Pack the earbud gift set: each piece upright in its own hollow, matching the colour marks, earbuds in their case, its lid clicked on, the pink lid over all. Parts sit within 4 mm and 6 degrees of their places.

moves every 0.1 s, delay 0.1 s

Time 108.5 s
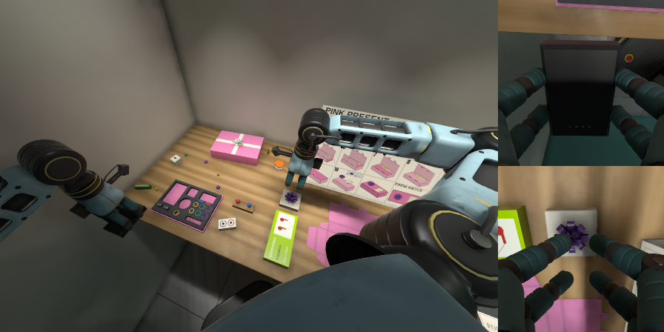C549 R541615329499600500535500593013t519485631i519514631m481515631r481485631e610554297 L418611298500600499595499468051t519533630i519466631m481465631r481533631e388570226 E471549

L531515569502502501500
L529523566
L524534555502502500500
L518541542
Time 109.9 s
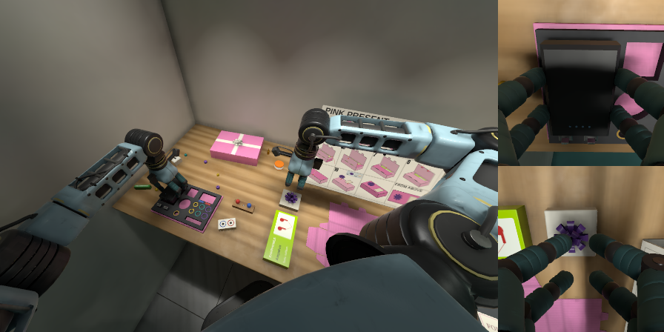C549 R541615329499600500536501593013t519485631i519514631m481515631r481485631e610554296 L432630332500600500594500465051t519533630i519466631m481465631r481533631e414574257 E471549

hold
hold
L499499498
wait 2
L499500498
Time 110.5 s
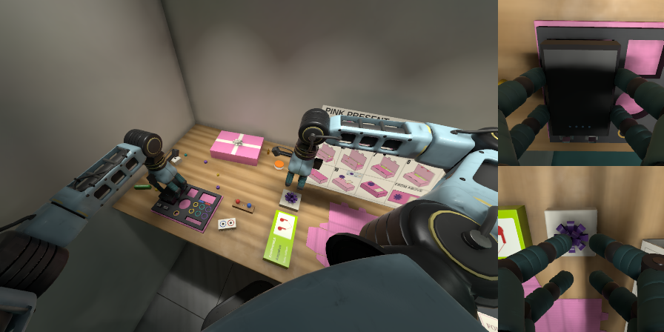C549 R541615329499600500535501593013t519485631i519514631m481515631r481485631e610554296 L431630331500600500594500465051t519533630i519466631m481465631r481533631e413574256 E471549

L499502497
L499503497
L499503498
L499504498
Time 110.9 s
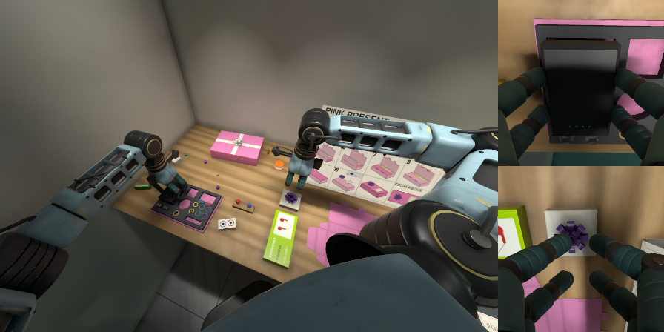C549 R541615329499600500535501593013t519485631i519514631m481515631r481485631e610554296 L431631331500600500594500465051t519533630i519466631m481465631r481533631e413574256 E471549

L500505498
L500506498
L500505499
hold
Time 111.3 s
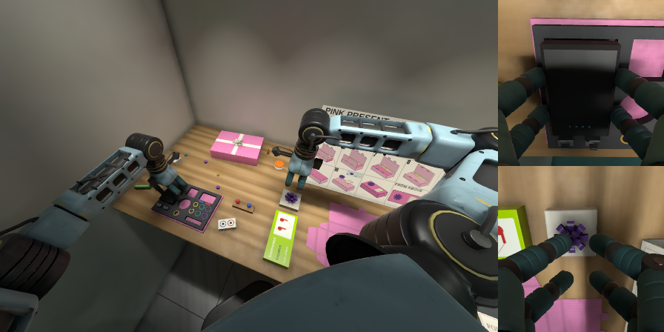C549 R541615329499600500535501593013t519485631i519514631m481515631r481485631e610554296 L431633331500600500594500465051t519533630i519466631m481465631r481533631e413575256 E471549

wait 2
Lt500481496i500532490m500532490r500469489
Lt500493499i500511498m500511498r500489498
Lt500501500i500499500m500499500r500501500
Lt500503500i500497500m500497500r500503500
Lt500504500i500496500m500496500r500504500
Lt500503500
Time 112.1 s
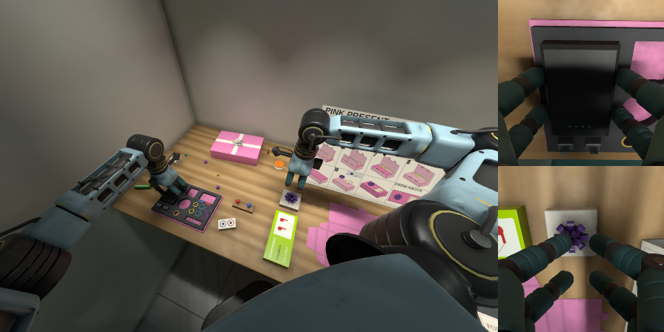C549 R541615329499600500535501593013t519485631i519514631m481515631r481485631e610554296 L431634331500600500594500465056t519535631i519463631m481463631r481535631e414576256 E471549

Lr500503500
Lt500502500i500499500
hold
L500497499
L500493498
L500489498
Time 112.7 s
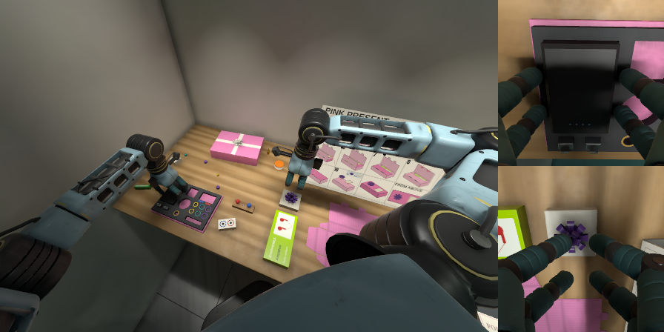C549 R541615329499600500536501593013t519485631i519514631m481515631r481485631e610554297 L431634331500600500594500465062t519539631i519461631m481460631r481539631e414576256 E471549

L499487498
L499488499
L499490499e499492503
L500493499
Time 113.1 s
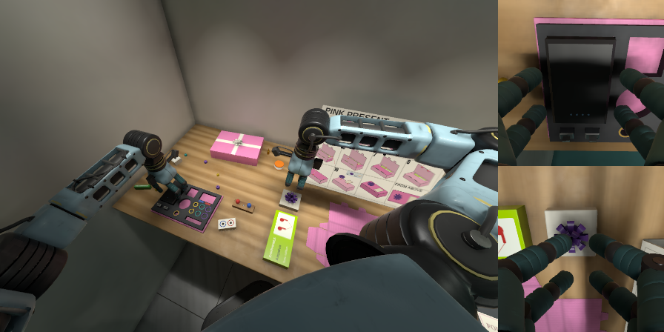C549 R541615329499600500535501593013t519485631i519514631m481515631r481485631e610554297 L431630331500600500594500465062t519539631i519461631m481460631r481539631e413574256 E471549

hold
hold
hold
hold
L505497496500502500500t500494500i500505500m500505500r500495500
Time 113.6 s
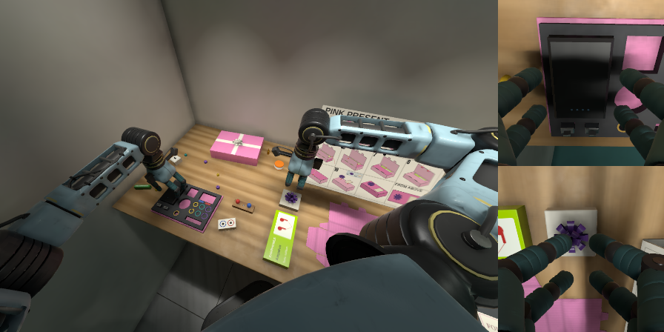C549 R541615329499600500535501593013t519485631i519514631m481515631r481485631e610554297 L431628331500600500594500465062t519539631i519461631m481460631r481539631e412573256 E471549

L511495492500505500500
L525495484500511500500i500505500m500505500r500495500
L537496477500518500500t500495500i500505500m500505500r500495500
L549498471500527500500i500505500m500505500r500495500
